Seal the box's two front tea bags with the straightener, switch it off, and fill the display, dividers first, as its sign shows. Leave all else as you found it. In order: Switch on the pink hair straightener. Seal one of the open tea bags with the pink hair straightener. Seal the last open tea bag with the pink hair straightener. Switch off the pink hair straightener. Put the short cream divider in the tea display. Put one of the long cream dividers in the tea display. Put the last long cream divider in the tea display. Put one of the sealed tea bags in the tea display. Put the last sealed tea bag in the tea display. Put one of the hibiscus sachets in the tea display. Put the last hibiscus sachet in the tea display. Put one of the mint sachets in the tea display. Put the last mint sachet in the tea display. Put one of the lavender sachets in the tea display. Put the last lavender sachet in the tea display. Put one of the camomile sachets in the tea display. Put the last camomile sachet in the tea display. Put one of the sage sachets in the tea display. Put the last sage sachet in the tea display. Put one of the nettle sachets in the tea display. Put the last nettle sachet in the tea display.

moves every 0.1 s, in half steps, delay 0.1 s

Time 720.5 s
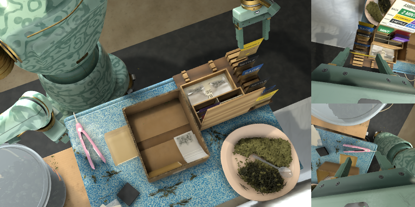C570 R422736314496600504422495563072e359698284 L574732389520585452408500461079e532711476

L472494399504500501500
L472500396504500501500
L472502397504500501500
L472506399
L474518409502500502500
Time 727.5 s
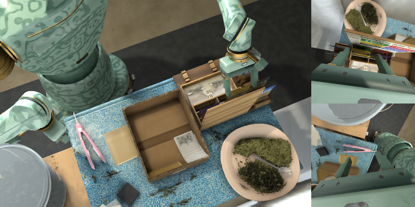C570 R422736314496600504422495563072e359698284 L563740350519587455408500461078e538713443

hold
L500528500502500502500
L500554500504500501500
L500568500504500501500
L500564500504500501500
L500552500
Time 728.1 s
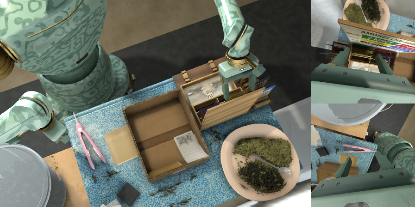C570 R422736314496600504422494563072e359698284 L563751350518589457408500461078e537719443

L498536500502500502500
L498518502
hold
hold
L500502500
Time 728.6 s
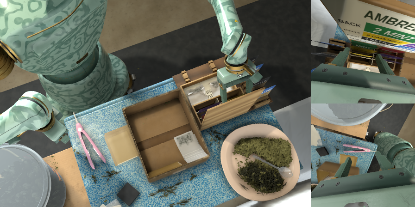C570 R422736314496600504422495563072e359698284 L563757350517589458408500461078e537721443

hold
hold
L500502500500500500506
hold
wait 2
L499498506
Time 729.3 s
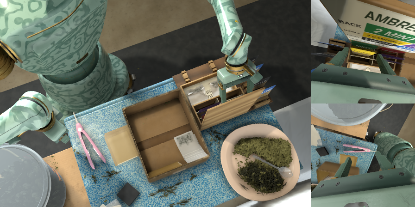C570 R422736314496600504422494563072e359698284 L563757350517589459408500461084e537721442

L509478527498500498500
L522458551498500498504
L538468572495500497500
L549492584493500497500
L554508591493498497500
